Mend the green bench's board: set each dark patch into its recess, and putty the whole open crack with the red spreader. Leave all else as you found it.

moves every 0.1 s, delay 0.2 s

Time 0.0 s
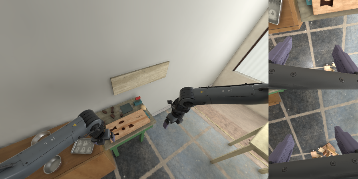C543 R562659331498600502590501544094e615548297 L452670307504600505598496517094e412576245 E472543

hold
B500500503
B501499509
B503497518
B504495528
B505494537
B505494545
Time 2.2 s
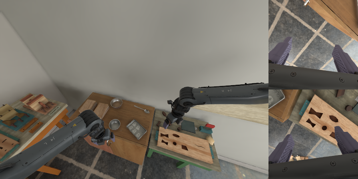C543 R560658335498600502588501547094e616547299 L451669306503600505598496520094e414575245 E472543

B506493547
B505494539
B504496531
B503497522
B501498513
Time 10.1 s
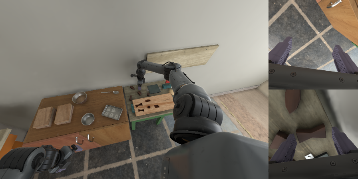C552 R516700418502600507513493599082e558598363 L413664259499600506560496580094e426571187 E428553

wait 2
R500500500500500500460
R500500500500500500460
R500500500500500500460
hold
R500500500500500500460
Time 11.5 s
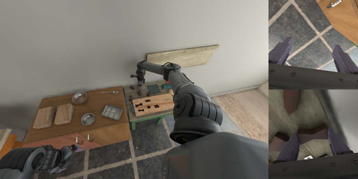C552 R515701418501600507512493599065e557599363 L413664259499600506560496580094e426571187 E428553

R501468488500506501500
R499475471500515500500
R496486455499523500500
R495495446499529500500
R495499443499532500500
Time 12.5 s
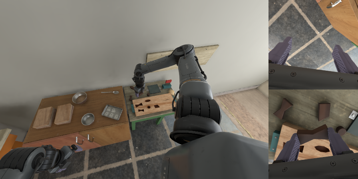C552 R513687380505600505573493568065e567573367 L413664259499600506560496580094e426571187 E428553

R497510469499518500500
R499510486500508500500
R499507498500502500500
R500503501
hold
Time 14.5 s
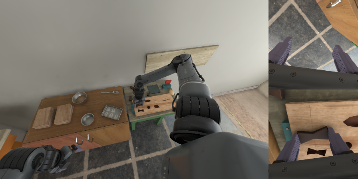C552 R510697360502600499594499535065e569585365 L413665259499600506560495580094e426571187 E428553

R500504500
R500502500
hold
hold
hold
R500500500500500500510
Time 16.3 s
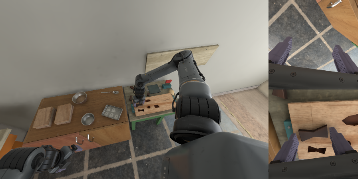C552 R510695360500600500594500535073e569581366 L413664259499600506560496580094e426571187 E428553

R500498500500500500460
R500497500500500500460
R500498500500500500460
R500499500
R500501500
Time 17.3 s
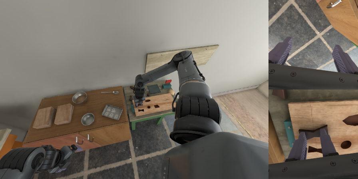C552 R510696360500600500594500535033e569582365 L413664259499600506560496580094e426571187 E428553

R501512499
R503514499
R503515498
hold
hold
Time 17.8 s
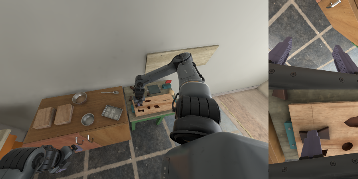C552 R510697360500600500594500535000e569584365 L413665259499600506560496580094e426571186 E428553

R503514498
R503508498
R503503498
R502502498
R502501499
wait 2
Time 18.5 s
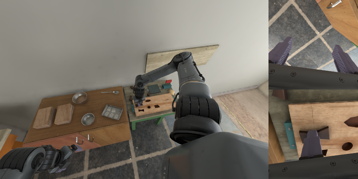C552 R510696360500600500594500535000e569583365 L413664259499600506560496580094e426571187 E428553

R502497499500500500540
R500491500
R494483507500504500500
R487479515500509500500
R477487527500516500500
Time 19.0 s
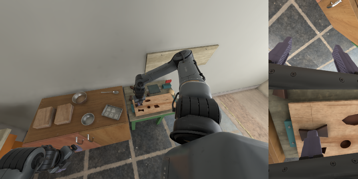C552 R510694360500600500594500534000e569580366 L413664259499600506560496580094e426571187 E428553

R469498536500522500500
R468502534500523500500e482548493
R471502530500520500500e474529497
R478501524500514500500e476514500
R487501515500509500500e484505501
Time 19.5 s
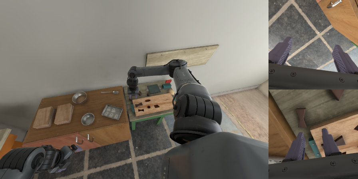C552 R496689376500600500600500499040e564593364 L413664259499600506560496580094e426571187 E428553

R495501506e492501501
hold
R500500500
hold
R500501500
R500505500500501500500
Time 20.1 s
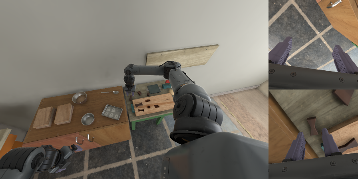C552 R491689382500600500599500488040e557597364 L413664259499600506560496580094e426571187 E428553

R500509500
R500516500
R500521501501501500500
R500521500
R500517500
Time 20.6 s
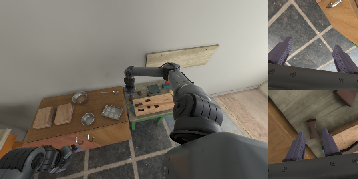C552 R491695382500600500599500487040e556599363 L413664259499600506560496580094e426571187 E428553

R500512500
R500507500
hold
R500501500
hold
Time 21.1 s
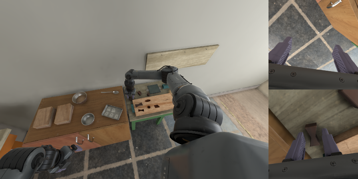C552 R491702382500600500599500486040e555603362 L413664259499600506560496580094e426571187 E428553

hold
R500500500500500500460
hold
hold
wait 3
R500499500
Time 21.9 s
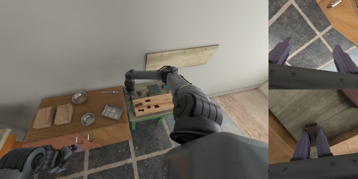C552 R491702382500600500599500486018e555603362 L413664259499600506560496580094e426571187 E428553

R500494500
R500487500
R500475500
R502467498500502499500
R509472487500515500500
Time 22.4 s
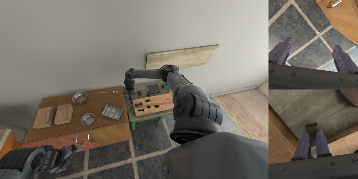C552 R491698382500600501599500486018e556602362 L413664259499600506560496580094e426571187 E428553

R518482474499529500500
R523492468499535500500
R523498467500537500500
R522501467499538500500
R523501467499539500500
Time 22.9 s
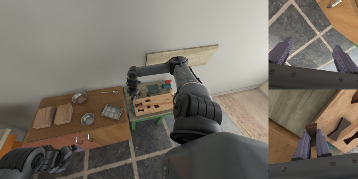C552 R499687371500600501584500445018e564589365 L413664259499600506560496580094e426571187 E428553

R523500466500539500500
R523501467500537500500
R521505470499535500500
R518508474499530500500
R511510485500518500500
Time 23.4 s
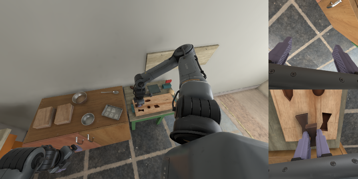C552 R512688352501600501526501404018e567573367 L413664259499600506560496580094e426571187 E428553

R504510495500507500500
hold
R500502500
hold
hold
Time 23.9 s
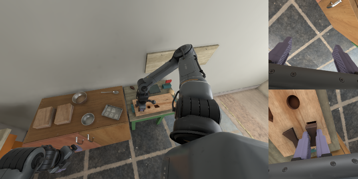C552 R516692346501600500503500400018e568573367 L413664259499600506560496580094e426571187 E428553

R499501500
R499503501501500501500
R500506501
R500508500
R500508499
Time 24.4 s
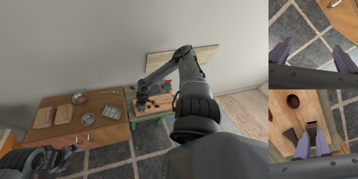C552 R515693347500600501503501400018e568574367 L413664259499600506560496580094e426571187 E428553

R500508500
R500509500
R500510500
R500511500
R500511500
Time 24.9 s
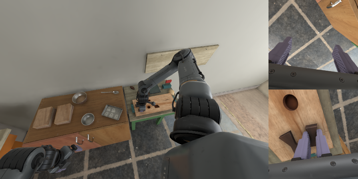C552 R515697346500600501503501400018e569579366 L413664259499600506560496580094e426571187 E428553

R500512500
R500514500
hold
R500513500500500501500
R500508500
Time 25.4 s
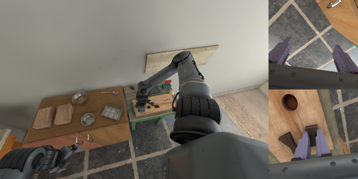C552 R515698346501600500503500400018e569582365 L413665259499600506560496580094e426571186 E428553

R500502500
R500500500
hold
hold
hold
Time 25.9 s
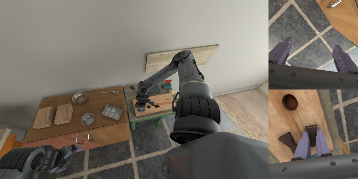C552 R515698346501600500503500400018e569580366 L413664259499600506560496580094e426571187 E428553

R500500500500500501529
hold
hold
hold
hold
hold
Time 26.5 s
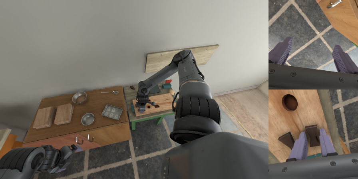C552 R516698346500600500503500400038e569580366 L413664259499600506560496580094e426571187 E428553

R500499500
R500495500
R499489502
R497482510500503500500
R493478521500508500500
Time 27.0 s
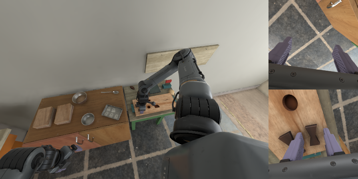C552 R515696346500600500503500400047e569579366 L413664259499600506560496580094e426571187 E428553

R488485537500513500500
R485495549500517500500
R484500553500518500500
R483501555500518500500
R483500555500519500500
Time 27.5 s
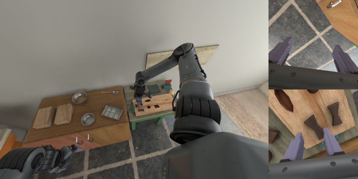C552 R510689365500600501481500402047e567572367 L413664259499600506560496580094e426571187 E428553

R483500555500519500500
R483501555500518500500
R484501553501518499500
R484500550501517499500
R485500546501516500500
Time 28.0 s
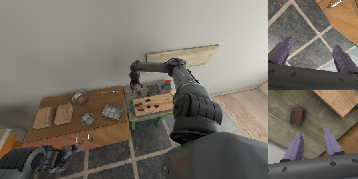C552 R501689396499600499448499415047e563592365 L413664259499600506560496580094e426571187 E428553

R489500535501512500500
R494500522501507499500
R497501511501503499500
R499501504
R501500502
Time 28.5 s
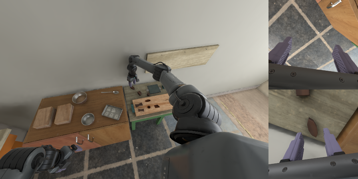C552 R495689414500600499430499429047e542600363 L413664259499600506560496580094e426571187 E428553

hold
hold
R500504501
R500508501501501500500
R501515501501502500500
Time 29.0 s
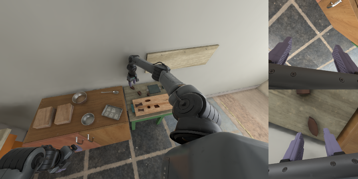C552 R495689415500600500430500429047e541600363 L413664259499600506560496580094e426571187 E428553

R501521501
R500521500500501500500
R499517500
R499512501
R500507501
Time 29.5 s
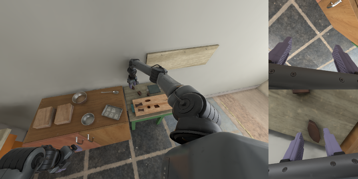C552 R495699415500600500428500431047e537604361 L413664259499600506560496580094e426571187 E428553

R500503500
hold
hold
hold
R500500500500500500460
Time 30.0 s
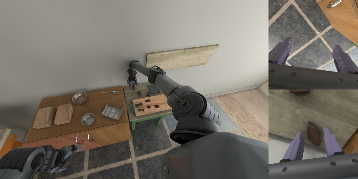C552 R495702415500600501428501431047e535605360 L413664259499600506560496580094e426571187 E428553

R500500500500500500460
R500500500500500500460
hold
hold
R500500500500500500462
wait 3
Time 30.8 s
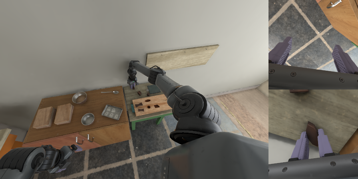C552 R495702415500600501428501431024e535605360 L413664259499600506560496580094e426571187 E428553

R500496500
R500489500
R500477500
R502468498499499500500
R511472489499493500500
R520481478500488500500
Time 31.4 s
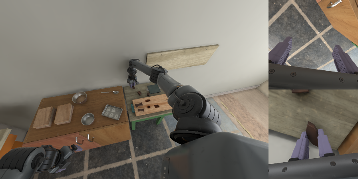C552 R495696415500600501428501431024e538603362 L413664259499600506560496580094e426571187 E428553

R527489469500484500500e552467508
R531496463500480500500e546448509
R535500459499477500500
R537502456498476501500
R538501455498476501500
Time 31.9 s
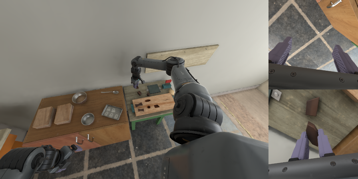C552 R506686403501600502447502415024e562587366 L413664259499600506560496580094e426571187 E428553

R538500455499476500500
R536502459500478500500
R531507465500481500500
R522510475499486500500
R510510488499493500500
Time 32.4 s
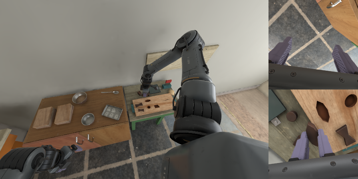C552 R526687379500600501490501401024e567555366 L413664259499600506560496580094e426571187 E428553

R502507498
hold
R500501501
hold
hold
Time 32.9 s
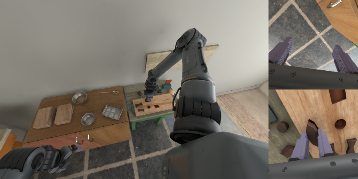C552 R532691372500600500503500400024e567555366 L413664259499600506560496580094e426571187 E428553

R500502499501500501500
R500504499501499501500
R500506500
R500507501
R500508500
R500508500
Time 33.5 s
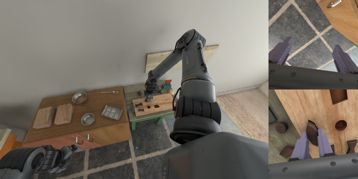C552 R532693372499600501503501400024e567556366 L413664259499600506560496580094e426571187 E428553

R500509500
R500510500
R500510500
R500510501
R500512501
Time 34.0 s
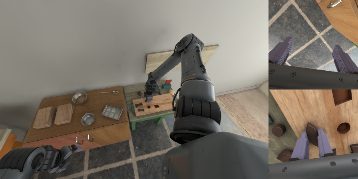C552 R532698372499600501504501400024e568561366 L413664259499600506560496580094e426571187 E428553

R500514501
hold
hold
R500507500
R500501500
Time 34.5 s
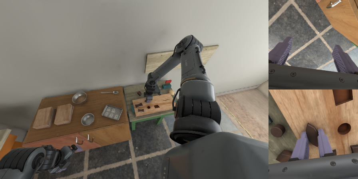C552 R532698371499600500504500400024e568562366 L413665259499600506560496580094e426571187 E428553

R500500501
hold
R500500501
hold
R500500501501501500525
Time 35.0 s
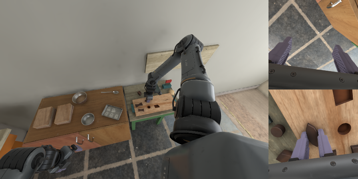C552 R532698372499600501504501400024e568562366 L413664259499600506560496580094e426571187 E428553

hold
hold
hold
hold
hold
hold
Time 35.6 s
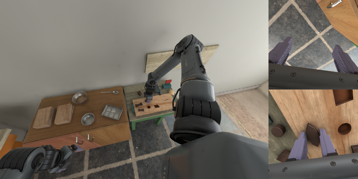C552 R532698372499600501503501400038e568562366 L413664259499600506560496580094e426571187 E428553

hold
R500499500
R500494500
R500488501500501500500
R502482508499509500500
R504480517499518500500
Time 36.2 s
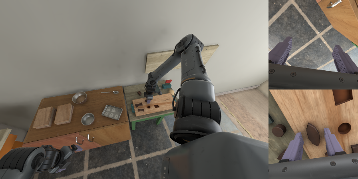C552 R532697372499600502503502400049e568561366 L413664259499600506560496580094e426571187 E428553

R505487527500527500500
R505496532499534500500
R506500532499535500500
R506500529500532500500
R504500521500524500500
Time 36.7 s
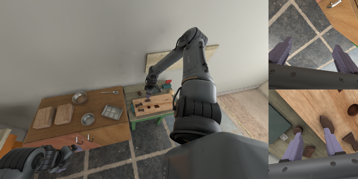C552 R534690383500600501463501407049e568554365 L413664259499600506560496580094e426571187 E428553

R503500513500514500500
R501501506500507500500
R500501502
R500500500
hold
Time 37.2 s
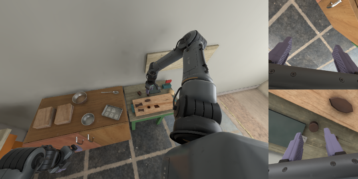C552 R536690393500600500431500428049e569557366 L413664259499600506560496580094e426571187 E428553

R500501500
R500504500
R500509499
R500516499500499500500
R500521499
R499521499
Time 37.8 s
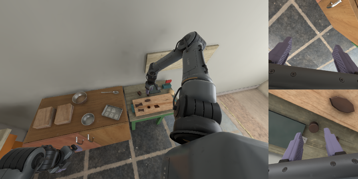C552 R536692393500600500431500428049e569559366 L413664259499600506560496580094e426571187 E428553

R499517500
R500511500
R501507500
hold
hold
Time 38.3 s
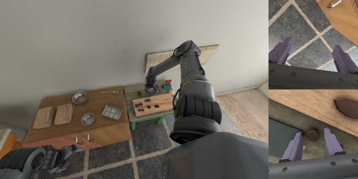C552 R536701393500600500431500428049e569569366 L413664259499600506560496580094e426571187 E428553

hold
R499500500500500500460
R500500500500500500460
R500500500500500500460
hold
R500500500500500500460
R500500500500500500471
